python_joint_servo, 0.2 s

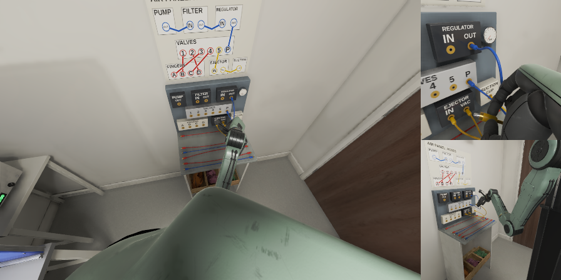R joints 85 16 110 9 -71 37, 216 -632 1005, 53 -30 -79, -34 -93 13, 0, tips 22 42 128, 26 66 130, 8 54 76, -14 51 68. Torso joints 652. Base. Head -65 52. Camera 61 -68 1625, 26 -56 -79, -91 -42 0
arm.servo_j([1.479, 0.282, 1.928, 0.155, -1.235, 0.651])
arm.gripper.move(0.000)
arm.move_thumb(0.022, 0.042, 0.128)
arm.move_index(0.026, 0.066, 0.130)
arm.move_middle(0.008, 0.054, 0.076)
arm.move_ring(-0.014, 0.051, 0.068)
torso.move(0.652)
base.move(0.000, 0.000, 0.000)
head.move(-1.142, 0.907)

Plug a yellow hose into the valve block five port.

arm.servo_j([1.352, 0.317, 1.848, -0.157, -1.190, 0.914])
arm.move_thumb(0.024, 0.058, 0.120)
arm.move_index(0.028, 0.052, 0.121)
head.move(-1.141, 0.907)
